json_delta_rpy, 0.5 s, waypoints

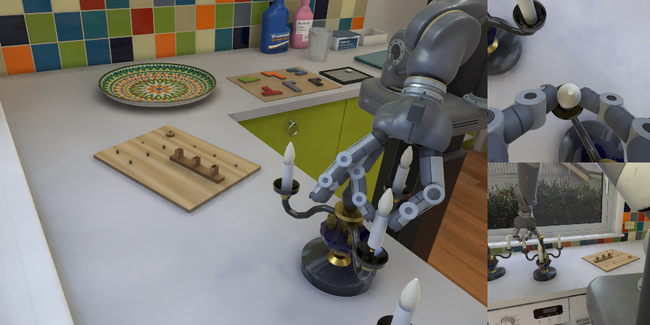R 584 477 238, 47 32 -82, 58 -81 1, 16, tips 0 -21 175, 30 95 176, 0 18 177, -30 98 175. Camera 1015 836 609, -40 -76 -50, -90 44 5

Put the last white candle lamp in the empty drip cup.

{"arm": {"position": {"x": 0.4, "y": 0.3, "z": -10.2}, "rotation": {"roll": 0.2, "pitch": 0.8, "yaw": 0.0}, "grip": 0.01, "thumb": {"thumb_x": 0.0, "thumb_y": 9.9, "thumb_z": -3.5}, "index": {"index_x": 0.0, "index_y": -0.3, "index_z": 0.2}, "middle": {"middle_x": 0.0, "middle_y": -14.8, "middle_z": -5.5}, "ring": {"ring_x": 0.0, "ring_y": -0.3, "ring_z": 0.2}}}
